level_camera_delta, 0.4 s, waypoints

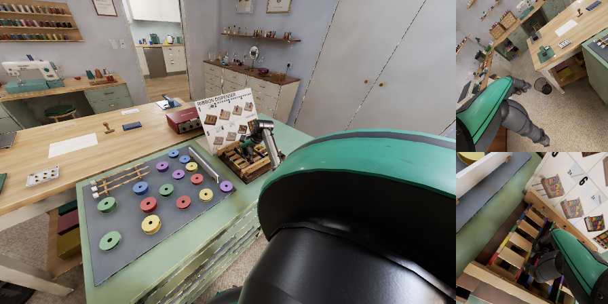R 123 524 579, 18 96 -22, -57 28 77, 6, tips 15 32 124, 15 62 125, 6 44 74, -10 40 66, -21 39 60. L -564 107 -185, -1 100 0, 74 0 -67, 96, tips 15 12 123, 21 -106 124, 4 -106 125, -13 -107 122, -28 -104 102. Base. Head -48 37. Camera 563, 3 63 77, 100 -4 0

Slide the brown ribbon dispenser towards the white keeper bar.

R469501474499501500498t500500501i501496499m500500500r500500499l500500500 L499500499500500499500 B500500499
